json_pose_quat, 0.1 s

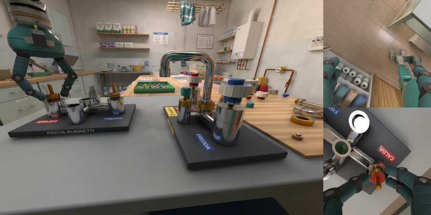R 588 -13 942, 0 4 -100, -18 98 4, 29, tips 0 -23 145, 12 22 146, -12 23 146. L 301 380 1116, 0 0 -100, 0 -100 0, 126, tips 0 75 145, 12 -74 147, -12 -74 147. Base. Head -38 20. Camera 176 -57 1008, 74 -58 -34, -62 -79 0
{"right": {"position": [0.588, -0.013, 0.942], "rotation": [0.000, -0.090, 0.996, 0.020], "gripper": 0.029, "thumb": [0.000, -0.023, 0.145], "index": [0.012, 0.022, 0.146], "middle": [-0.012, 0.023, 0.146]}, "left": {"position": [0.301, 0.380, 1.116], "rotation": [0.001, -1.000, 0.000, -0.002], "gripper": 0.126, "thumb": [0.000, 0.075, 0.145], "index": [0.012, -0.074, 0.147], "middle": [-0.012, -0.074, 0.147]}, "base": [0.000, 0.000, 0.000], "head": [-0.665, 0.349]}

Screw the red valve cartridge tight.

{"right": {"position": [0.588, -0.012, 0.943], "rotation": [-0.001, -0.308, 0.951, 0.017], "gripper": 0.030, "thumb": [0.000, -0.024, 0.145]}, "head": [-0.662, 0.348]}
